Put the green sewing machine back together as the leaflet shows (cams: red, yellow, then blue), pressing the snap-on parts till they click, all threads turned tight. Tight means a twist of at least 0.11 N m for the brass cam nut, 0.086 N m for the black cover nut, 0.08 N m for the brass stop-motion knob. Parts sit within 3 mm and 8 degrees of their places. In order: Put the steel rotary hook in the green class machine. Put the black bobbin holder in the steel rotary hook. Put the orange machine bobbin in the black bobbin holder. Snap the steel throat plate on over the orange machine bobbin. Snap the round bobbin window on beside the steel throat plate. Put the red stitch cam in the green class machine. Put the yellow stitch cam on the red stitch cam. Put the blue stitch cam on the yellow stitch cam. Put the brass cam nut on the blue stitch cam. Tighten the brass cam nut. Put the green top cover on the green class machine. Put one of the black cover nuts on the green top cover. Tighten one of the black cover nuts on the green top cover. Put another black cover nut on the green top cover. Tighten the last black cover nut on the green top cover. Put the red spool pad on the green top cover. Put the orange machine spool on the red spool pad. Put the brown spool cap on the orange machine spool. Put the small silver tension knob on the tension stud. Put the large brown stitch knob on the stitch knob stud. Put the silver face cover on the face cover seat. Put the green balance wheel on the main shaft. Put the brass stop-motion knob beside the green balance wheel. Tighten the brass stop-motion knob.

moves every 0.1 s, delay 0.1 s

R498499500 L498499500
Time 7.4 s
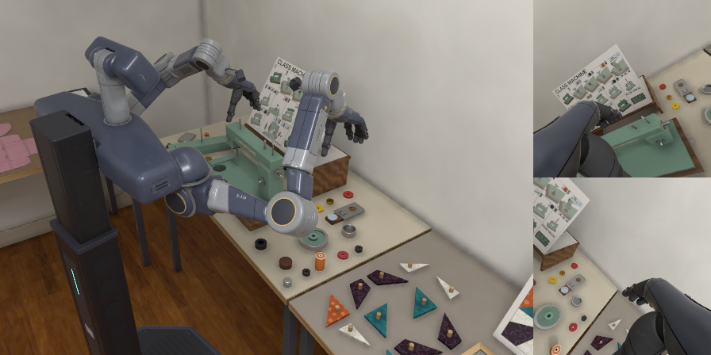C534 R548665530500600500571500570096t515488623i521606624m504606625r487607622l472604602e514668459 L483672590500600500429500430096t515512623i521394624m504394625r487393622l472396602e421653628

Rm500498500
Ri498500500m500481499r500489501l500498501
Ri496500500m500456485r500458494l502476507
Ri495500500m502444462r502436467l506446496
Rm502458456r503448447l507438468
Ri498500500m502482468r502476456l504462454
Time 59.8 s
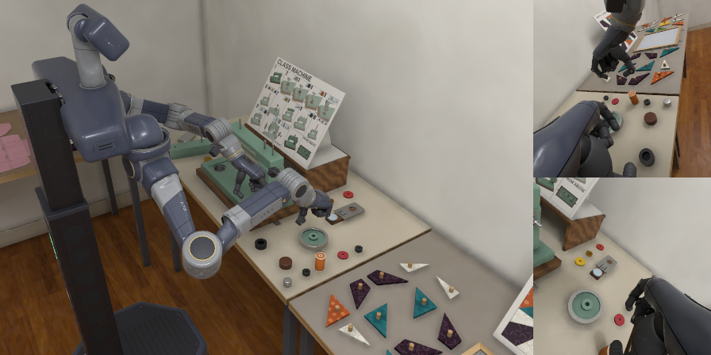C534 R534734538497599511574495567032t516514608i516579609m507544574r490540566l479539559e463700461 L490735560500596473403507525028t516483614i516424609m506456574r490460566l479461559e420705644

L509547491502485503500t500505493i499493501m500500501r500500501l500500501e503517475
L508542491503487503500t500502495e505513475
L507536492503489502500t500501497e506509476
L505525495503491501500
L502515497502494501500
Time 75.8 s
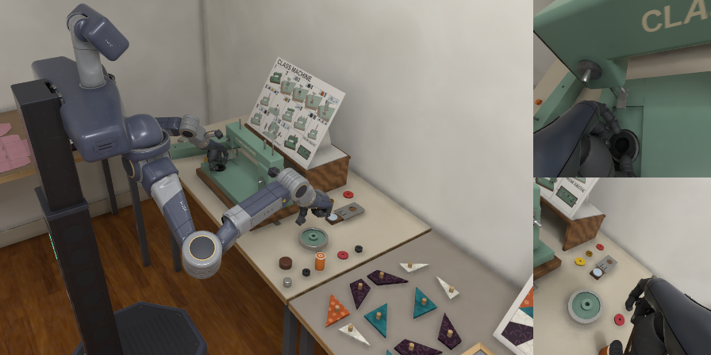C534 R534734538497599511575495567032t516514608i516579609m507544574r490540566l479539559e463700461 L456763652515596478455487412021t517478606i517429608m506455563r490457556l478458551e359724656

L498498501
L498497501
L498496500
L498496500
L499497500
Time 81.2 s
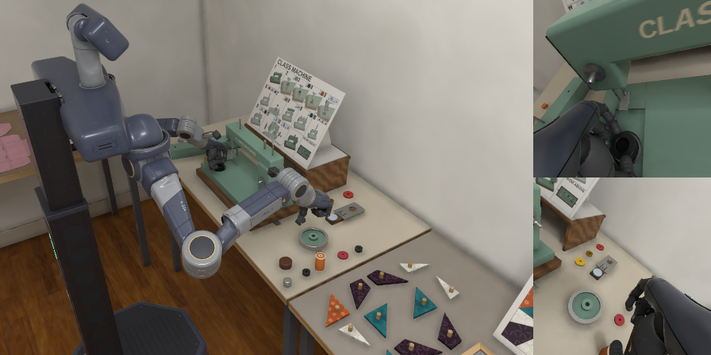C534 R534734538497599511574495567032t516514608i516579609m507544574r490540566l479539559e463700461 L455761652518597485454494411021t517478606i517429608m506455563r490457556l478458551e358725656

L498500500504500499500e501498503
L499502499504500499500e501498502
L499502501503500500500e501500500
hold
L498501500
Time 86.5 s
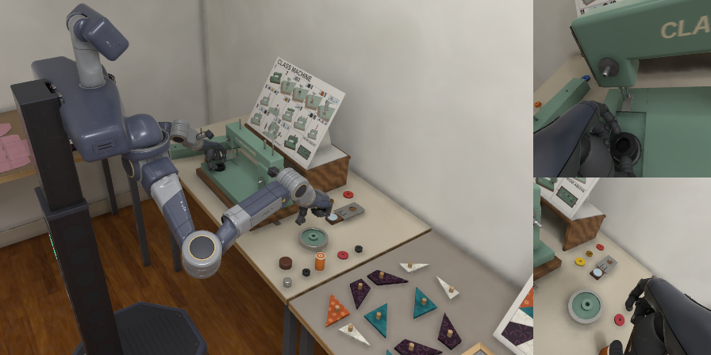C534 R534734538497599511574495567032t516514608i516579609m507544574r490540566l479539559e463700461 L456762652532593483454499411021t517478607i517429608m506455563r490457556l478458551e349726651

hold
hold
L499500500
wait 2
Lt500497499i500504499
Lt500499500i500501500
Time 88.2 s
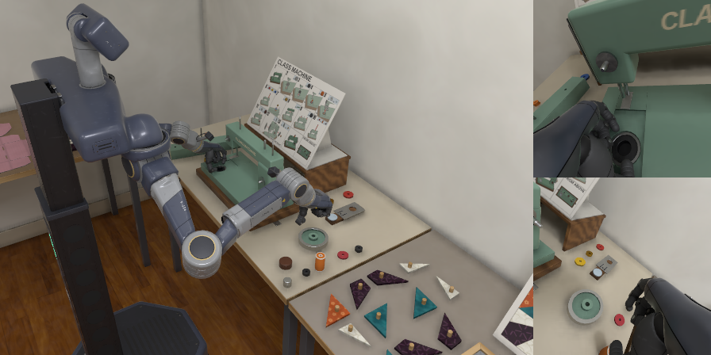C534 R534734538497599511574495567032t516514608i516579609m507544574r490540566l479539559e463700461 L456763652532593483454499411027t516482607i516424608m506456573r490459564l478460557e349726651

hold
L498499500l500500501
L497496499r500501501
L496492500t500495500i500504500l501501501
L495488506t500497500i500502500
L494486514500499501500t500495499i501504499m500500497r500500498l501500498
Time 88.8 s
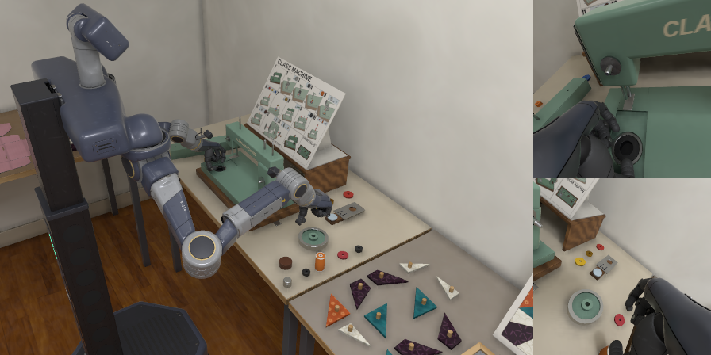C534 R534734538497599511574495567032t516514608i516579609m507544574r490540566l479539559e463700461 L454760653532593483454499411023t516480607i516427608m506456574r490460566l479461559e348726652

L494488526501499502500t500499500i500501500m500500501r499500500l500500501e498488513
L495491536501499502500t500500499i500503499m500500499l500499500e498485516
L497496545501498502500t500501500i500501500m500500502r500500501l500500502e498484516
L498499550502498502500i500502500e500484515
L497501552502499502500t500497500i500504500m500500498r500499498l500500499e500484514
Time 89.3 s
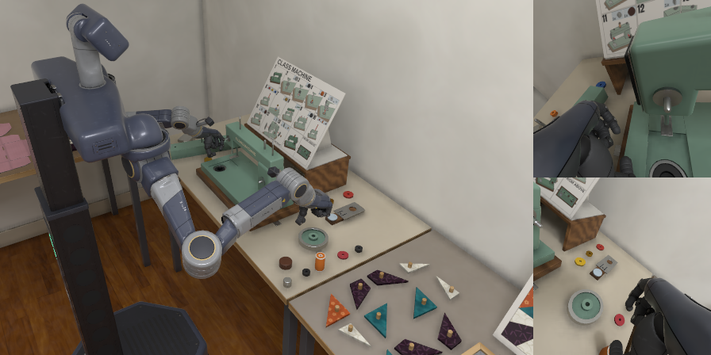C534 R534734539497599511574495567032t516514608i516579609m507544574r490540566l479539559e463700461 L453757671529594485457499410021t516479606i517429607m506456574r490460566l479461559e347720658

L495501552501499502500t500499500i500501500m500501500r500499500l500501500e500484513
L493501552501499502500t500496499i500502499m500500499r500500499l500500499e501484513
L491501551502500502500t501500500i500498500m500500502r500500501l500500501e502484512
L489502551502500502500i500498501e502485511
L488502550502500502500t500501501m500500501r500500501e503485510
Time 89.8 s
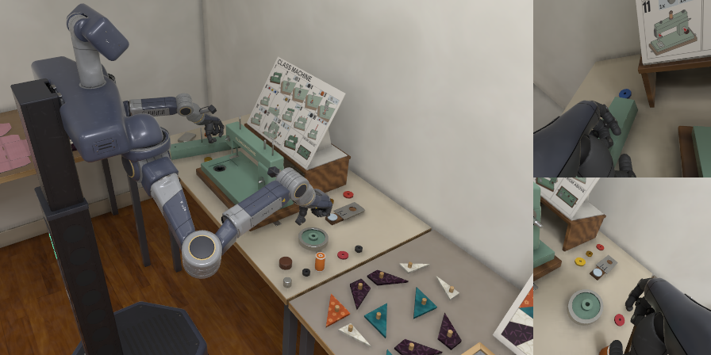C534 R534734539497599511574495567032t516514608i516579609m507544574r490540566l479539559e463700461 L449758700525596487457499410017t517476606i517431607m506457574r490459565l478461559e347710665

L486503549502500502500e504487509
L483504549502501502500e505489508
L480506547502501502500e505490507
L478508545502501502500e506492506
L478510539e507496504
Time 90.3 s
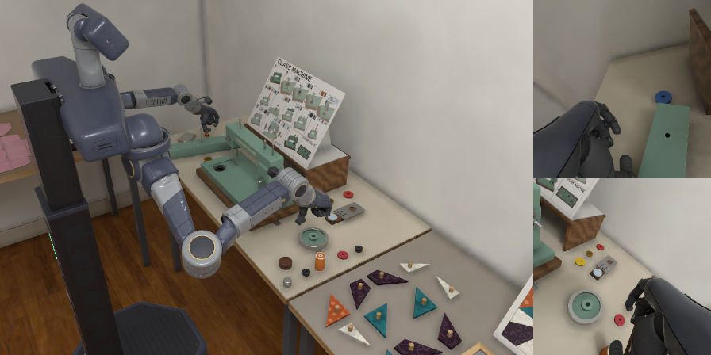C534 R534734539497599511574495567032t516514608i516579609m507544574r490540566l479539559e463700461 L440761728520597490456500410019t517477607i517430608m506457574r490460566l478461560e349703670

L480510531501501501500e507499502
L485508520501501501500e505500501
L490506511501501501500
L495502505
hold
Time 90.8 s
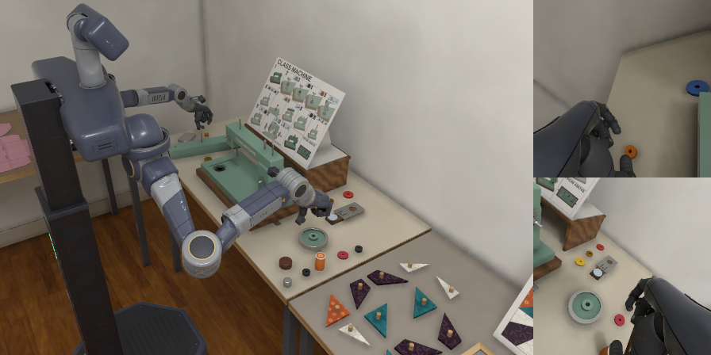C534 R534734539497599511574495567032t516514608i516579609m507544574r490540566l479539559e463700461 L432766741518598490454500411019t517477607i517430608m506457574r490460566l478461560e352702671

hold
L500504499
L500509499
L501514500
L501517500
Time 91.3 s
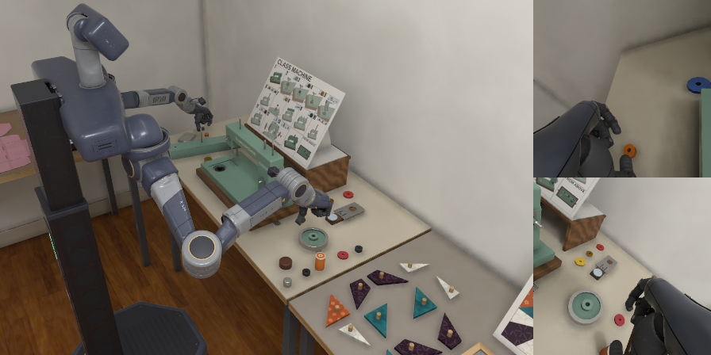C534 R534734539497599511574495567032t516514608i516579609m507544574r490540566l479539559e463700461 L432768741518598491454500411019t517477607i517430608m506457574r490460566l478461560e353703671

L501517499
L500514499
L499509499
L499504499
hold
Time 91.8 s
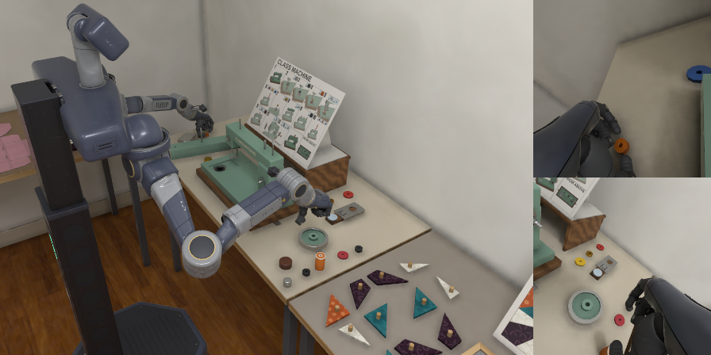C534 R534734539497599511574495567032t516514608i516579609m507544574r490540566l479539559e463700461 L433776741518598490454500411019t517477607i517430608m506457574r490460566l478461560e356707670

hold
L500500500t501496500i500504500
Lt501495500i500505500
L499500499
Li500505500
Lt500498500i501505500
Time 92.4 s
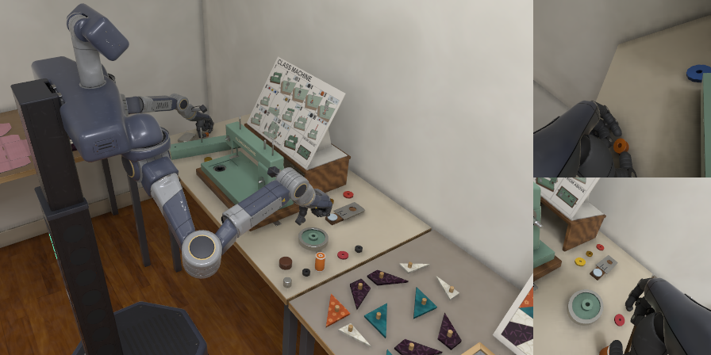C534 R534734539497599511574495567032t516514608i516579609m507544574r490540566l479539559e463700461 L433777741518598490454500411012t517473607i517434608m506457574r490460566l478461560e357707670

Li501505500
Lt500497500i501505500
Lt500497500i500505500
Lt500500499i500501499
Lt500498498i500503498m500500498r500500499l501500499
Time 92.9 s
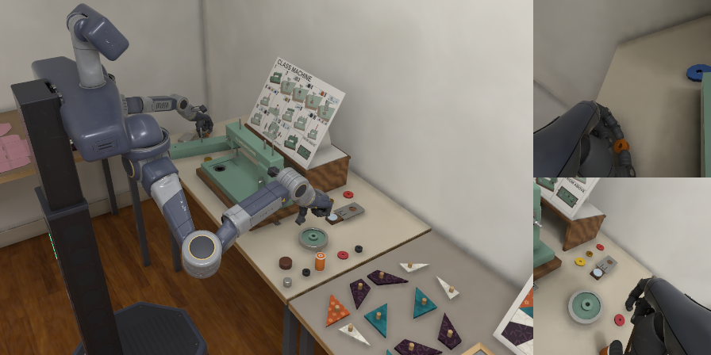C534 R534734539497599511574495567032t516514608i516579609m507544574r490540566l479539559e463700461 L433777741518598491454500411007t517470607i518440609m506457574r490460566l478461560e356707670

Lt500496497i501504497m500500497r500500497l501500497
Lm500500497
Lt500496499i501506498m500500497r500500497
Lm500500497r500500497l501500497
Lm500500497
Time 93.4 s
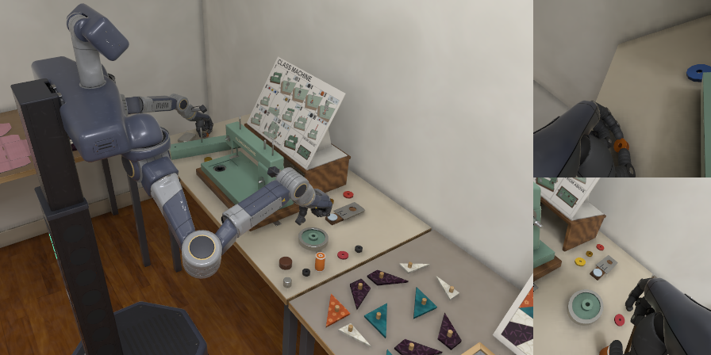C534 R534734539497599511574495567032t516514608i516579609m507544574r490540566l479539559e463700461 L433777741518598490454500411006t518469606i518439608m506457571r490460563l479461557e356707670

Li501506497m500500497r500500497
Lm500500497r500500497l500500498
L499498500
L499496500m500500497r500499497l500499498
L500491499
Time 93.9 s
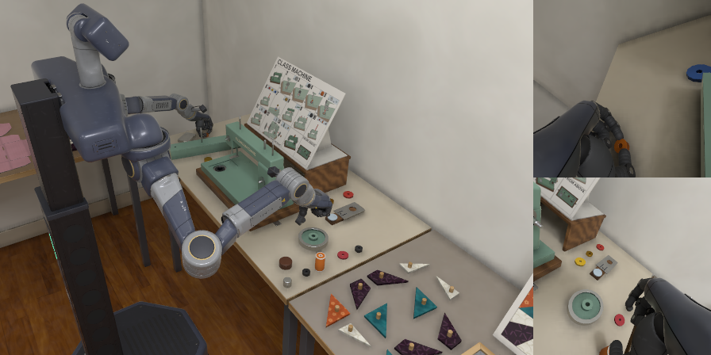C534 R534734539497599511574495567032t516514608i516579609m507544574r490540566l479539559e463700461 L433776741518598490454500411006t518469607i518440608m506457566r490460559l479461553e356707670

L501487497
L505483492m500499498r499499499l500499499e495491504
L510480486
L516478477
L520479468499500499500m500499500r500498499l500499499
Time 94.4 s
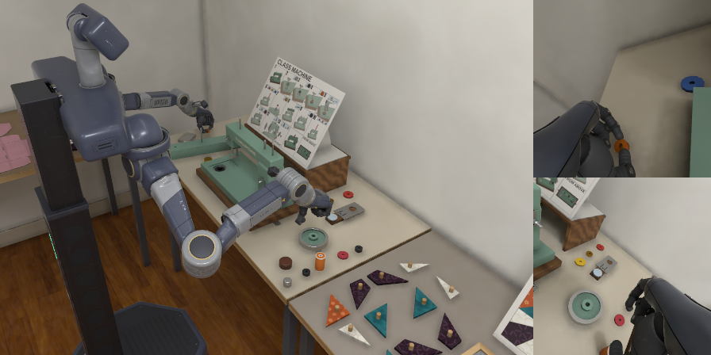C534 R534733539497599511574495567032t516514608i516579609m507544574r490540566l479539559e463700461 L435769738518598491454500411006t518469607i518440608m506456563r490458557l478459552e353704671

L522482461e496498500
L522485456e498500500
L519488453e499503498
L516491452e500506497
L514493450499501500500e501508496
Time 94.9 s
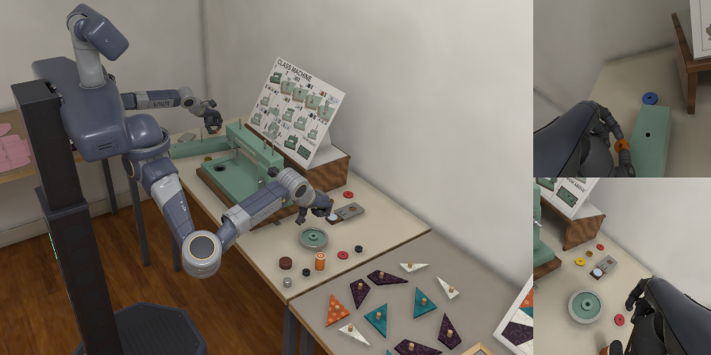C534 R534734539497599511575495567032t516514608i516579609m507544574r490540566l479539559e463700461 L447760716519598490454500411007t518469607i518440608m506455563r490457556l478458551e351704670

L511494449e502510495
L508496449e502511494
L505498448e503512493
L503499447e504513493
L501501447500500500500e506513492
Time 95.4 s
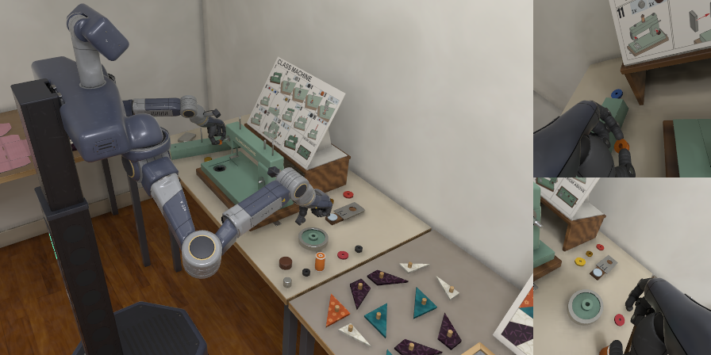C534 R534734539497599511574495567032t516514608i516579609m507544574r490540566l479539559e463700461 L453757685519598490454500411007t518469607i518440608m506455563r490457556l478458551e352711666

L500502448e509514491
L501503449500500501500e512514492
L502505454e515513493
L503505462e515511494
L503504474e513508495
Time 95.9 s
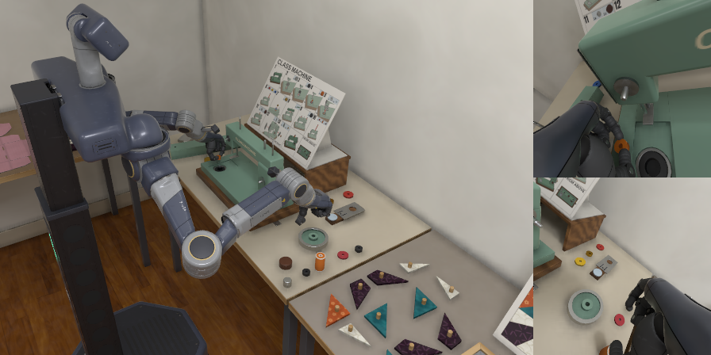C534 R534734538497599511574495567032t516514608i516579609m507544574r490540566l479539559e463700461 L454759658519598490454500411007t518469607i518440608m506455563r490457556l478458551e358718662

L503503484e510505497
L501501492
hold
L499499500500500500500
hold
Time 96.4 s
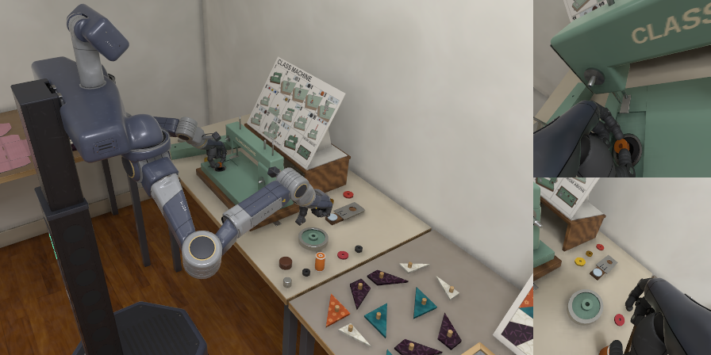C534 R534734539497599511574495567032t516514608i516579609m507544574r490540566l479539559e463700461 L456760652518598490454500411007t518469607i518440608m506455563r490457556l478458551e360720661

L499500500
L499502500
L500503500
L500505500
L500507500
L499508500
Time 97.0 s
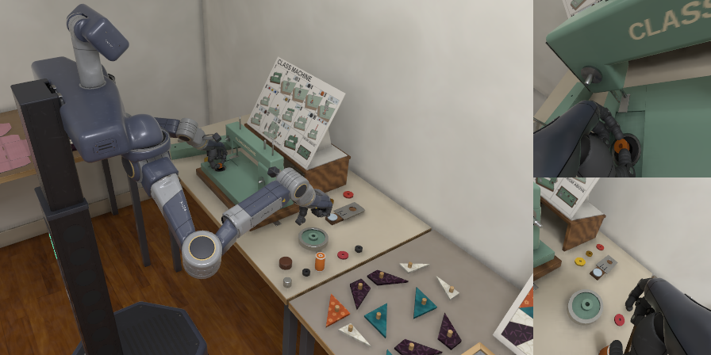C534 R534734538497599511574495567032t516514608i516579609m507544574r490540566l479539559e463700461 L456762652518598490454500411007t518469607i518440608m506455563r490457556l478458551e360721660

L499506500
L499504501
L499503501
hold
hold
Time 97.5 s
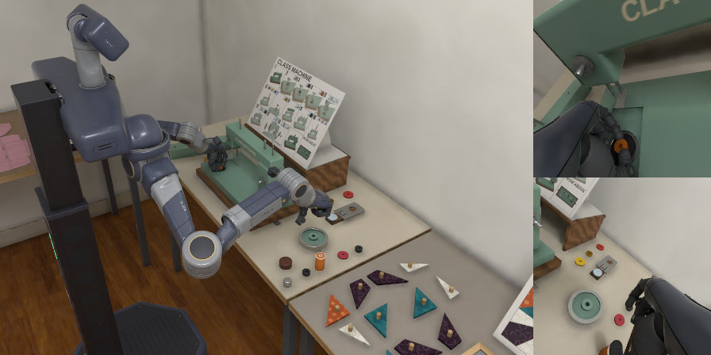C534 R534734538497599511574495567032t516514608i516579609m507544574r490540566l479539559e463700461 L456764652518598490454500411007t518469607i518440608m506455563r490457556l478458551e360721659

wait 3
Lt499497498i501505497
Lt499499499i500502499
Lt500501500i500499500
Lt500503500i500498500
Lt500504500i500496500
Lt500504500
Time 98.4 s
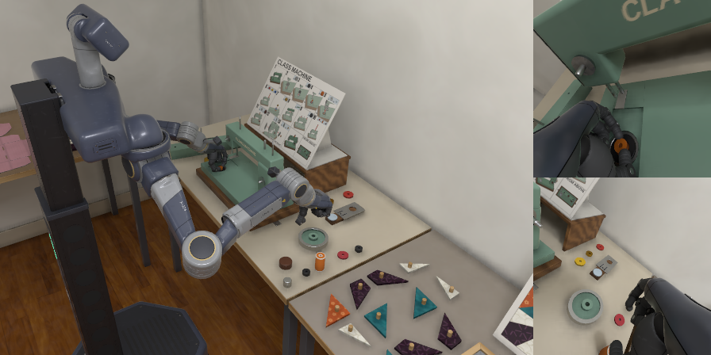C534 R534734539497599511574495567032t516514608i516579609m507544574r490540566l479539559e463700461 L456764652518598490454500411008t518470606i518438608m506455563r490457556l478458551e360721659

Lt499505501i499497500
Lt499505501
Lt499505501i499498500
Lt499506501
hold
Lt498507502
hold
R498500500 Lt498504501i500499500m500502511r500503510l501503509
R495502498500502500500 L496499497t498500499i500503499m500502510r500503509l501503508
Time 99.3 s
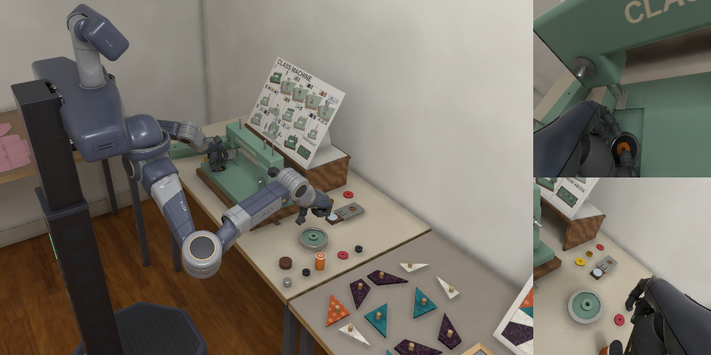C534 R534734539497599511574495567032t516514608i516579609m507544574r490540566l479539559e463700461 L456764653518598490455499411013t519473606i517435608m506455563r490457556l478458551e360721660

R492505497500505500500e491512501 L494495497501501500500t499497498i501505498m500501504r500501504l501501503
R486510494499508500500e484523504 L492490502501501501500t499497499m500500497r500500497
R480514492499512500500e475531505 L489487510501502502500t500500501i500497501m500500502r500500502l500500502
R475519490498515500500e468534507 L486489521502504503500m500500502r500501503l500500502
R472521488498517500500e464531507 L485492530503505505500m500499505r500500504
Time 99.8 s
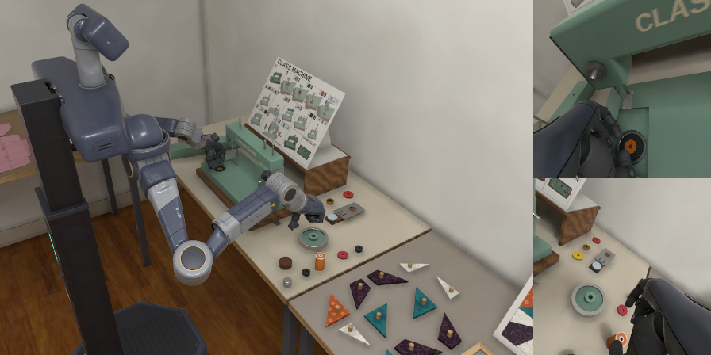C534 R527740535498599511584496554032t516514608i516579609m507544574r490540566l479539559e451714463 L452760655515598491452499412009t517471606i518437607m506457571r490460563l479461557e356717662

R471522487498518501500 L485496537504506506500r500500502l500500501
R471522487498518501500 L485500542504507507500e485477513
R471522487498518502500 L487501539504507506500e488477512
R471522487498518503500 L489500533504506505500
R471522487497517503500 L491499523503504504500
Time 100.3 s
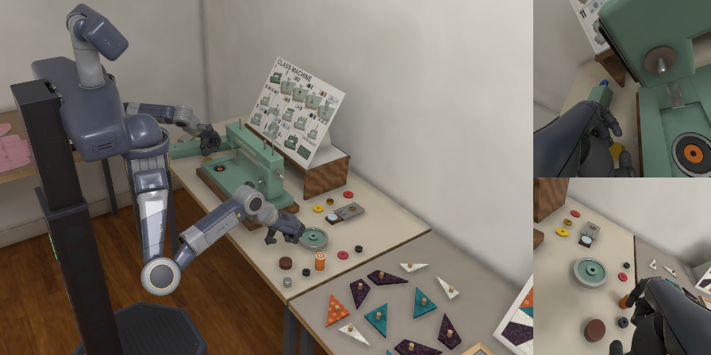C534 R513751529500600508597498526032t516514608i516579609m507544574r490540566l479539559e433724467 L445759674504600496443499418012t517472606i518434608m506456574r490460566l478461559e349708668

R471522487497517503500 L494499514503502502500
R471522487497517503500e471503506 L497499507502501501500
R471521487497517503500e476498502
R470521487496517504500e479497500
R470521487496517505500e482497500
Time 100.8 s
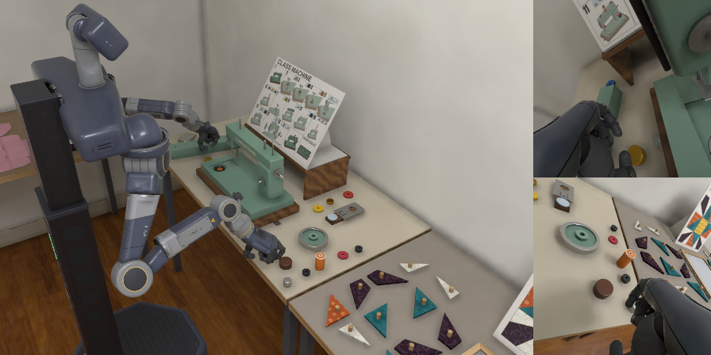C534 R497763522497600504600504492032t516514608i516579609m507544574r490540566l479539559e415728471 L442759682500600500439500421012t517472606i518434608m506456574r490460566l478461559e347705669

R470520488496517505500e485496500
R470520488496517505500e487497500
R469520488496517505500e489498500
R469519489496517505500e490498501
R469518489495517505500e492499502
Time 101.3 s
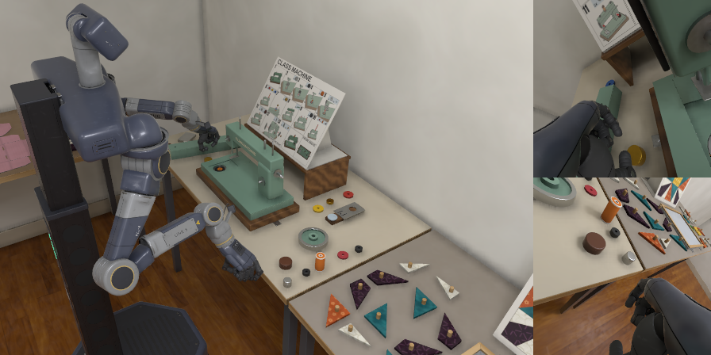C534 R479775515488599499590510457032t516514608i516579609m507544574r490540566l479539559e405725470 L442759682500600500439500420012t517472606i518434608m506456574r490460566l478461559e347705669

R468518489495516505500
R468517490495516505500
R469517489494517506500
R471518488494516506500
R474519487494515505500e497503506
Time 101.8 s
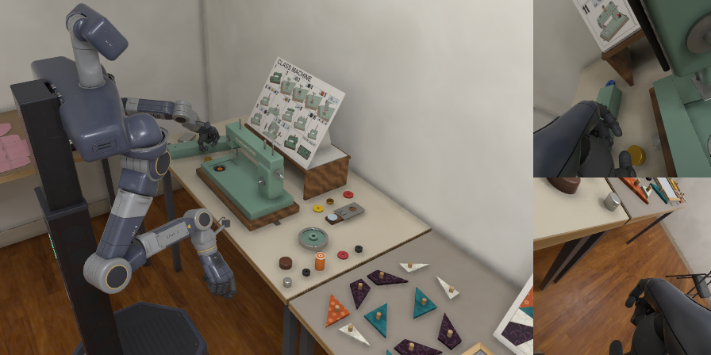C534 R463784509479598494572512432032t516514608i516579609m507544574r490540566l479539559e401725472 L442759682500600500439500420012t517472606i518434608m506456574r490460566l478461559e347705669

R480519486494514505500
R486518487495512505500
R493513490496509503500
R497508493497505502500
R499504496499502501500
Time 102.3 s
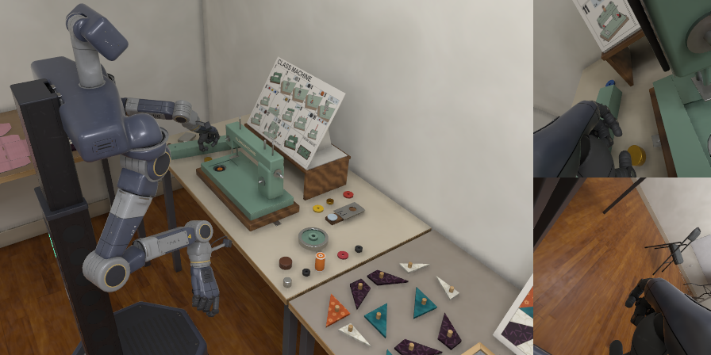C534 R453794503469595491553509416032t516514608i516579609m507544574r490540566l479539559e399728476 L442759682500600500439500420012t517472606i518434608m506456574r490460566l478461559e347705669

hold
hold
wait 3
R500501499
R501501498
hold
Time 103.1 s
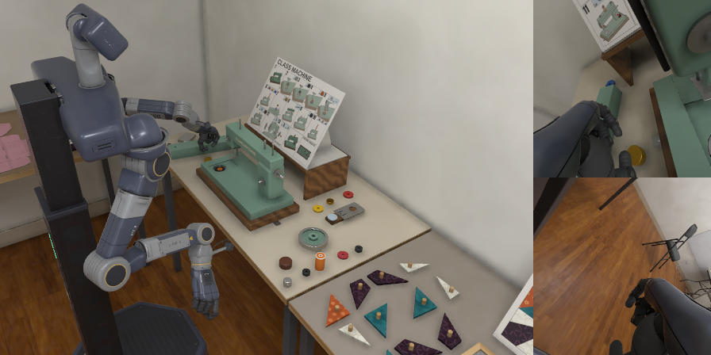C534 R453795502468594490551508415032t516514608i516579609m507544574r490540566l479539559e399728477 L442759682500600500439500420012t517472606i518434608m506456574r490460566l478461559e347705669

hold
R499500500
hold
Rt500499503i499503505
Rt501492511i498511513
Rt502483515i499520515
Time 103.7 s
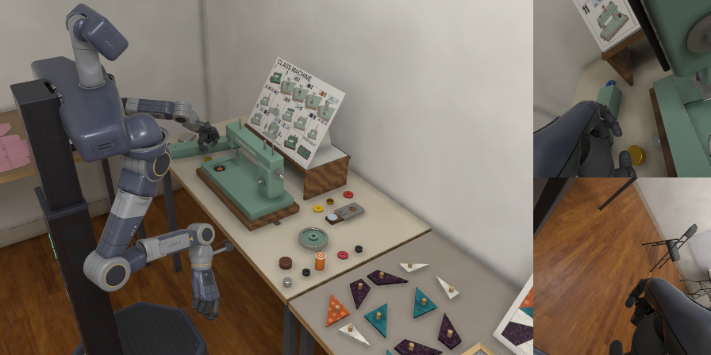C534 R453795502468594490551508415033t516514609i515580610m507544574r490540566l479539559e399728477 L442759682500600500439500420012t517472606i518434608m506456574r490460566l478461559e347705669

Rt498478511i501519509
Rt500483505i502513502
Rt499490500i501506499
Rt500496499
hold
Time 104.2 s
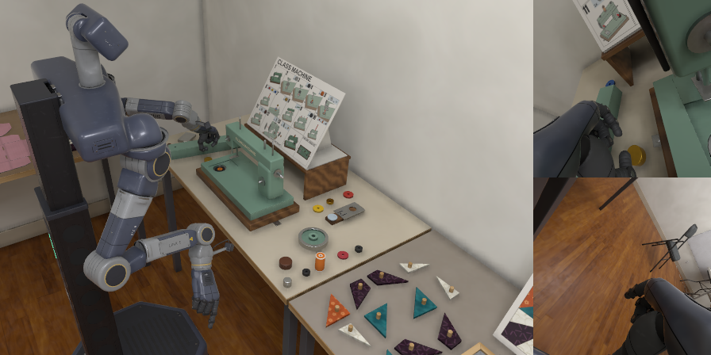C534 R453795502468594490551508415070t516489624i515606624m507544574r490540566l479539559e399728477 L442759682500600500439500420012t517472606i518434608m506456574r490460566l478461559e347705669

hold
R500496499e501496499 L500496499e501495501
R500490499e501490499 L500490499e501489501
R499484499e501484500 L499483499e500484500
R499479500e500481500 L499478499e500480500
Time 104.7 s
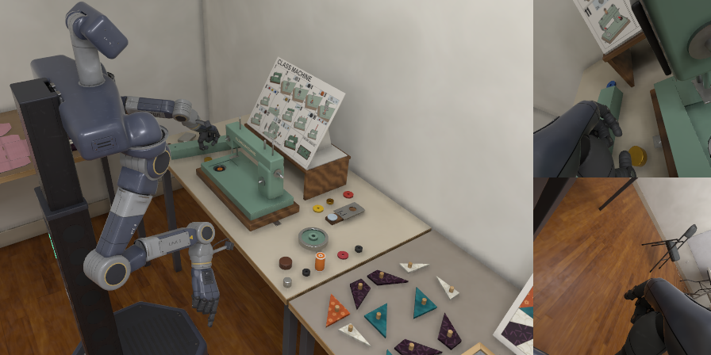C534 R453792501468594490551508415070t515488623i515603625m507544574r490540566l479539559e399724477 L442756682500600500439500420012t517472606i518434608m506456574r490460566l478461559e347700669

R499474500e500479500 L499473499e500478501
R500476499e500480500 L500476499e501479501
R500480499e500481501 L500480500e501480500
R500481499e500481501 L499480500e500480500
R499481500e500480500 L499479499e500480500
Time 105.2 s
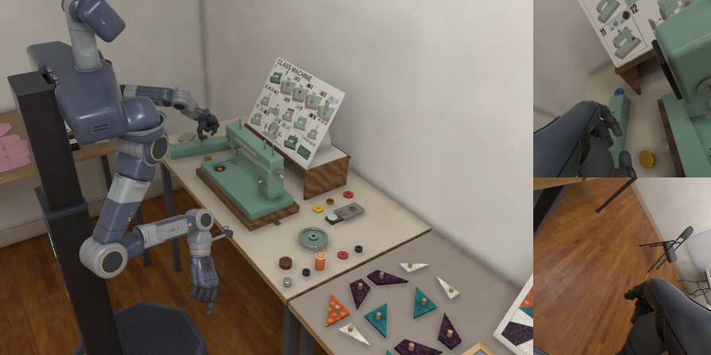C534 R453780502468594490551508415070t515488623i515603625m507544574r490540566l479539559e399715476 L442745682500600500439500420012t517472606i518434608m506456574r490460566l478461559e348691669

R499480499e500480500 L499480499e500480500
R499481499e500480500 L499480499e500481500
R500480499e501481500 L499479499e500481500
R500481500e501481500 L500481499e500481500
R500480500e500480501 L500480500e501480500
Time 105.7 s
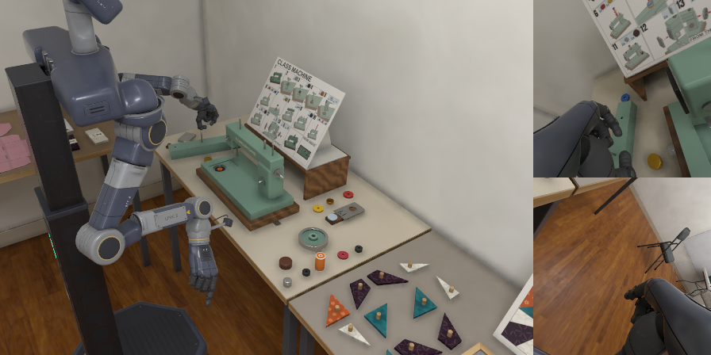C534 R453768502468594490551508415071t515488623i515603624m507544574r490540566l479539559e399702476 L442732682500600500439500420012t517472606i518434608m506456574r490460566l478461559e347678669

R499480499e500479501 L499479499e500480500
R499484499e500480500 L499482499e500481499
R499490499e501484500 L499489499e500486499
hold
hold
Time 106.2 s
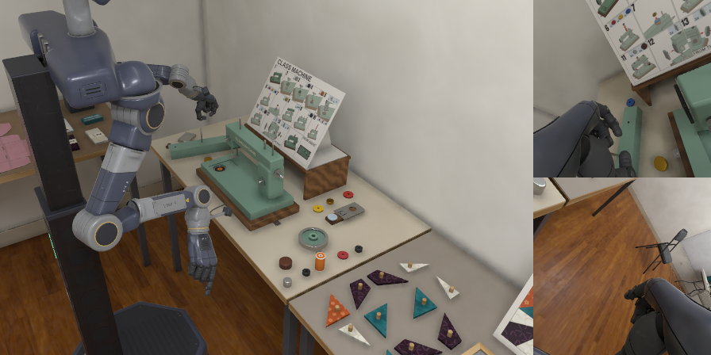C534 R453760502468594490551508415071t515488623i515604624m507544574r490540566l479539559e399693477 L442724682500600500439500420012t517472606i518434608m506456574r490460566l478461559e347669669

hold
hold
hold
hold
B501499502
B507494511
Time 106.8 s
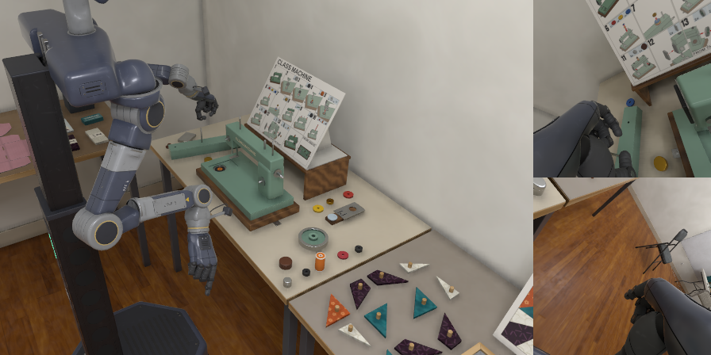C534 R453760502468594490551508415071t515488623i515604624m507544574r490540566l479539559e400693477 L442724682500600500439500420012t517472606i518434608m506456574r490460566l478461559e347670669

B517487525
B527480539
B535474550
B542469559
B547466567
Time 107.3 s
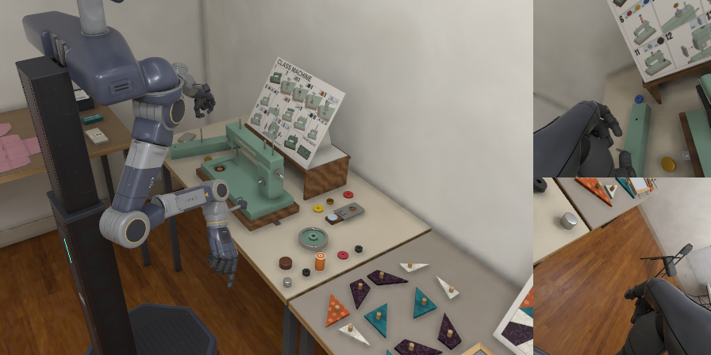C534 R475760511470594486562508422071t515488623i515604624m507544574r490540566l479539559e431693480 L440724688500600500451500413012t517472606i518434608m506456574r490460566l478461559e349670662

B550465571
B550465571
B548467569
B544469564
B538472555
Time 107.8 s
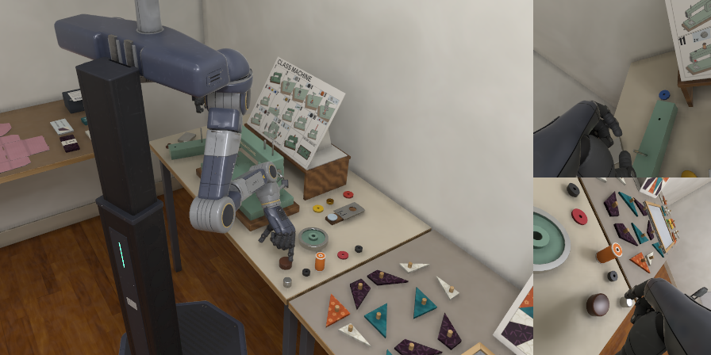C534 R512760537474594479579509440071t515488623i515604624m507544574r490540566l479539559e471693494 L436724700500600500473500404012t517472606i518434608m506456574r490460566l478461559e352670653

B531477544
B522484532
B512491518
hold
hold
